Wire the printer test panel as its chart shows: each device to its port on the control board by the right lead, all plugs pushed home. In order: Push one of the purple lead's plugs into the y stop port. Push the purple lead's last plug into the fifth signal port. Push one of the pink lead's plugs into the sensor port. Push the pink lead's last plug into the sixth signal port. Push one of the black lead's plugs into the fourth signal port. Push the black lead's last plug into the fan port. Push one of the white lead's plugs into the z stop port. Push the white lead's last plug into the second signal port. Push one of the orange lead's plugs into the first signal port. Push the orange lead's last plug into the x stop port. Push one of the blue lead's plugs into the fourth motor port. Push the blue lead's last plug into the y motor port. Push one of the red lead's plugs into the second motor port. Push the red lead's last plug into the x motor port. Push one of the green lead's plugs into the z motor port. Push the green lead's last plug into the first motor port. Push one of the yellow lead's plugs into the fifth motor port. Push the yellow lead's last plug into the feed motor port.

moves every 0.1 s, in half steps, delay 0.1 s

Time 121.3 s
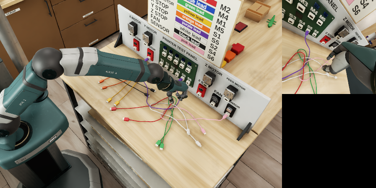C551 R536720418503600493595500531014t515527624i515567625m507544574e427637390

hold
hold
hold
R498500500
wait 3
B503500500
B512500500
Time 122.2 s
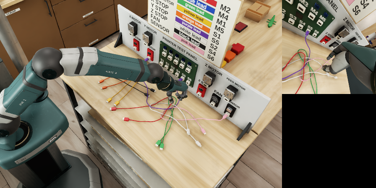C551 R536720418503600494595500531014t515527624i515567625m507544574e427637391

B525500500
B538500500
B548500500
B556500500
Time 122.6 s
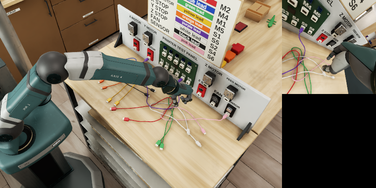C551 R540720414503600493595499531014t515527624i515567625m507544574e433637384

B562500500
B565500501
B565500501
B562500501
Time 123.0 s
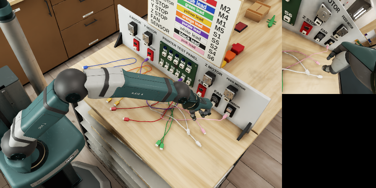C551 R557720396503600494595499531014t515527624i515567625m507544574e451637366

B556500500
B547500500
B535500500
B522500500
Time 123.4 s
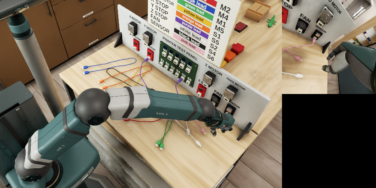C551 R576720377502600494595500531014t515527624i515567625m507544574e467637349

B510500500
hold
hold
hold
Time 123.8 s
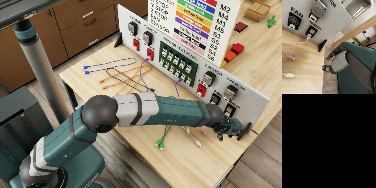C551 R580720373503600494595500531014t515527624i515567625m507544574e472637345

hold
hold
hold
R490508512500498500500
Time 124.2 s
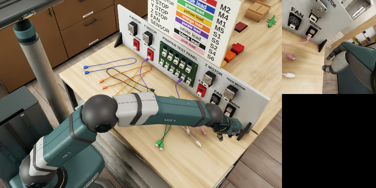C551 R580720373503600494595500531014t515527624i515567625m507544574e471637345

R479520527500496500500
R468532550500492500500
R461542566500490502500
R461554574502488502500
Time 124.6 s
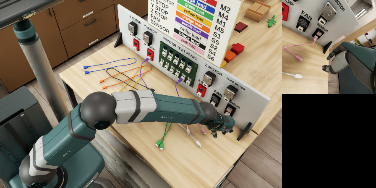C551 R576724378503600494594499534014t515527624i515567625m507544574e470637347

R468560568502490502500
R478550552502492502500
R489534535
R494518518500498500500
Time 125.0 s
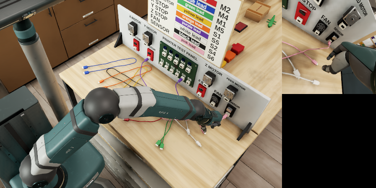C551 R569736392502600495591500541014t515527624i515567625m507544574e471639352

hold
hold
hold
R497512507500500500500
R494526511502500500500
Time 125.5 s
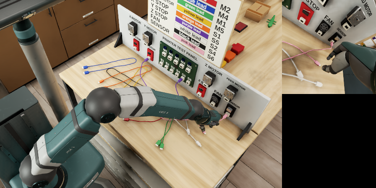C551 R569737394502600495591500542014t515527624i515567625m507544574e472640353

R493536514
R492536512502500500500
R493532508
R497528505
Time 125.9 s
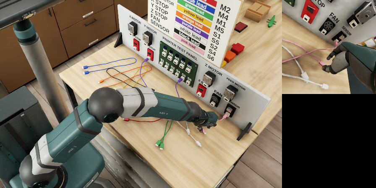C551 R568744396502600496591500542014t515527624i515567625m507544574e473642355

R498522502
R498518502
R498512500
Rt501506500i500496500
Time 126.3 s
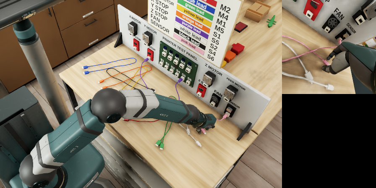C551 R567748397502600497591499542014t515527624i515567625m507544574e475644356

hold
hold
Rt501506500i500496500
Rt501506499i500496500
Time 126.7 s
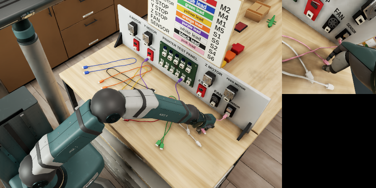C551 R567748397502600497591500542010t514529625i516564625m507544574e475644356

Rt501507499i500496500
Rt501508499i500495500
Ri500496500
Ri501495500
